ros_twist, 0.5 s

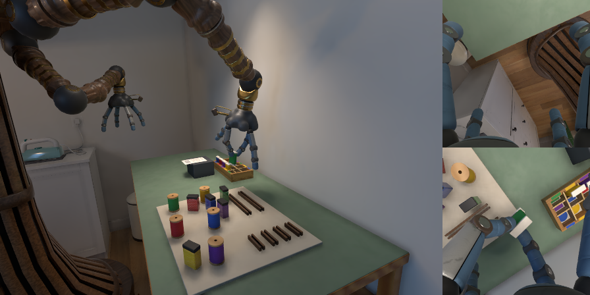R 599 -552 171, -6 27 -96, 98 -16 -10, 9, tips 0 -14 180, 134 0 168, 0 15 180, -124 0 173. L 447 140 252, 0 0 -100, 0 -100 0, 195, tips 0 110 179, 110 0 179, 0 -110 179, -110 0 179. Base. Camera -55 -1157 409, 67 70 -24, 71 -70 -5

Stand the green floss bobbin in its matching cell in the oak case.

right_twist: {linear: {x: 0.150, y: 0.147, z: -0.019}, angular: {x: 0.07, y: 0.14, z: -0.36}}
right_gripper: {position: 0.000}
right_thumb: {thumb_x: 0.000, thumb_y: 0.000, thumb_z: 0.000}
right_index: {index_x: 0.000, index_y: 0.000, index_z: 0.000}
right_middle: {middle_x: 0.000, middle_y: 0.000, middle_z: 0.000}
right_ring: {ring_x: 0.000, ring_y: 0.000, ring_z: 0.000}
left_twist: {linear: {x: 0.000, y: 0.000, z: 0.000}, angular: {x: 0.00, y: 0.00, z: 0.00}}
left_gripper: {position: 0.195}
left_thumb: {thumb_x: 0.000, thumb_y: 0.000, thumb_z: 0.000}
left_index: {index_x: 0.000, index_y: 0.000, index_z: 0.000}
left_middle: {middle_x: 0.000, middle_y: 0.000, middle_z: 0.000}
left_ring: {ring_x: 0.000, ring_y: 0.000, ring_z: 0.000}
cmd_vel: {linear: {x: 0.000, y: 0.000}, angular: {z: 0.000}}
